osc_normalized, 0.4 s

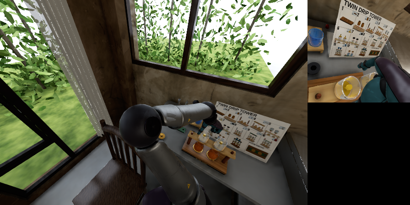R 365 -240 1000, -1 7 -100, 14 -99 -7, 96, tips 15 -12 123, 24 103 125, 6 106 125, -10 40 66, -21 39 60. Base. Camera 27 142 1529, 78 -11 -62, -14 -99 0

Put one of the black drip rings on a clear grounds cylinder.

[0.074, -0.013, 0.068, -0.015, 0.003, -0.028, -0.53, 0.000, 0.111, 0.004, -0.003, -0.097, 0.011, 0.000, -0.077, 0.000, 0.000, 0.000, 0.000, 0.000, 0.000, 0.000, 0.000, 0.000, 0.000]
